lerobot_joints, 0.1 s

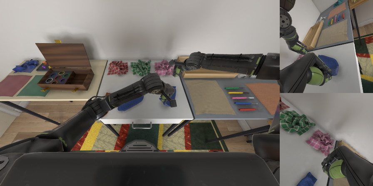R joints 102 47 -121 96 59 -46 68, 577 -254 889, 0 0 -100, 100 -3 0, 0, tips 14 43 123, 22 54 127, 3 52 126, -13 52 122, -28 55 109. L joints 48 1 -63 105 35 -85 23, 376 -148 891, 0 0 -100, -55 83 0, 0, tips 15 -37 126, 23 -48 125, 4 -48 126, -13 -47 122, -28 -49 109. Torso joints 400. Base. Head 0 55. Camera 95 -2 1362, 57 0 -82, 0 -100 0
{"right_j1.pos": 101.8, "right_j2.pos": 47.4, "right_j3.pos": -121.2, "right_j4.pos": 95.8, "right_j5.pos": 58.6, "right_j6.pos": -46.3, "right_j7.pos": 68.3, "right_grip.pos": 0, "right_thumb_x.pos": 14.3, "right_thumb_y.pos": 43.1, "right_thumb_z.pos": 122.8, "right_index_x.pos": 22.3, "right_index_y.pos": 53.8, "right_index_z.pos": 126.6, "right_middle_x.pos": 3.0, "right_middle_y.pos": 51.6, "right_middle_z.pos": 125.6, "right_ring_x.pos": -12.6, "right_ring_y.pos": 52.2, "right_ring_z.pos": 121.9, "right_little_x.pos": -27.6, "right_little_y.pos": 54.5, "right_little_z.pos": 109.5, "left_j1.pos": 48.1, "left_j2.pos": 1.2, "left_j3.pos": -63.5, "left_j4.pos": 105.1, "left_j5.pos": 34.6, "left_j6.pos": -85.1, "left_j7.pos": 23.1, "left_grip.pos": 0, "left_thumb_x.pos": 14.7, "left_thumb_y.pos": -36.7, "left_thumb_z.pos": 125.6, "left_index_x.pos": 22.6, "left_index_y.pos": -48.3, "left_index_z.pos": 125.0, "left_middle_x.pos": 4.1, "left_middle_y.pos": -48.1, "left_middle_z.pos": 125.9, "left_ring_x.pos": -12.5, "left_ring_y.pos": -46.7, "left_ring_z.pos": 121.8, "left_little_x.pos": -27.6, "left_little_y.pos": -49.0, "left_little_z.pos": 109.2, "t1.pos": 400.4, "forward.pos": 0.0, "left.pos": 0.0, "turn_left.pos": 0.0, "pan.pos": -0.1, "tilt.pos": 55.0}

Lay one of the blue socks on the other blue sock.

{"right_j1.pos": 101.1, "right_j2.pos": 48.1, "right_j3.pos": -121.2, "right_j4.pos": 97.7, "right_j5.pos": 56.3, "right_j6.pos": -47.3, "right_j7.pos": 71.2, "right_grip.pos": 36, "right_thumb_x.pos": 14.3, "right_thumb_y.pos": 18.1, "right_thumb_z.pos": 123.8, "right_index_x.pos": 22.3, "right_index_y.pos": 73.8, "right_index_z.pos": 126.6, "right_middle_x.pos": 3.0, "right_middle_y.pos": 72.6, "right_middle_z.pos": 126.6, "right_ring_x.pos": -12.6, "right_ring_y.pos": 68.2, "right_ring_z.pos": 121.9, "right_little_x.pos": -28.6, "right_little_y.pos": 70.5, "right_little_z.pos": 109.5, "left_j1.pos": 48.1, "left_j2.pos": 1.1, "left_j3.pos": -63.5, "left_j4.pos": 105.1, "left_j5.pos": 34.6, "left_j6.pos": -85.1, "left_j7.pos": 23.1, "left_grip.pos": 0, "left_thumb_x.pos": 16.8, "left_thumb_y.pos": -59.2, "left_thumb_z.pos": 117.1, "left_index_x.pos": 20.3, "left_index_y.pos": -37.9, "left_index_z.pos": 120.4, "left_middle_x.pos": 4.6, "left_middle_y.pos": -42.1, "left_middle_z.pos": 122.9, "left_ring_x.pos": -12.5, "left_ring_y.pos": -46.6, "left_ring_z.pos": 121.8, "left_little_x.pos": -27.3, "left_little_y.pos": -49.1, "left_little_z.pos": 109.2, "t1.pos": 400.4, "forward.pos": 0.0, "left.pos": 0.0, "turn_left.pos": 0.0, "pan.pos": -0.3, "tilt.pos": 55.1}
